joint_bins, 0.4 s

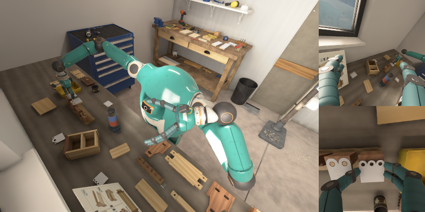R joints 49 105 -56 87 -73 72 -94, 374 -595 922, 0 0 -100, 1 -100 0, 51, tips 0 -34 145, 12 34 146, -12 34 146. L joints 48 69 30 137 -78 76 -47, 352 185 1293, 61 -74 -29, -66 -68 33, 126, tips 0 75 145, 12 -74 147, -12 -74 147. Torso joints 469. Base. Camera 593 401 1673, -57 -44 -69, -67 73 9

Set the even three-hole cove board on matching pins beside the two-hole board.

127 127 128 127 127 127 128 77 128 104 136 128 147 133 128 147 133 128 128 128 128 128 128 128 255 128 128 128 128 128 128 128 128 128 128 128 128 128
